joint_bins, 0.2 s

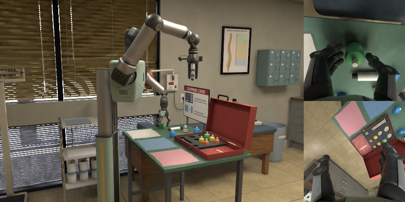R joints 148 11 -121 94 -70 56 77, 483 -50 533, 0 0 -100, 0 100 0, 126, tips 0 -75 145, 23 74 147, 0 74 147, -23 74 147. L joints 88 104 -129 97 -49 -5 -67, 214 628 35, -1 1 -100, 85 53 0, 56, tips 0 38 145, 23 -36 147, 0 -36 147, -23 -36 147. Torso joints 837. Base. Camera 504 -1680 631, -17 97 -15, 99 17 0

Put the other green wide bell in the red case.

128 128 128 128 128 128 128 255 128 128 128 128 128 128 128 128 128 128 128 128 128 128 128 128 128 128 128 95 128 126 128 128 130 128 128 130 128 128 130 128 128 128 128 128
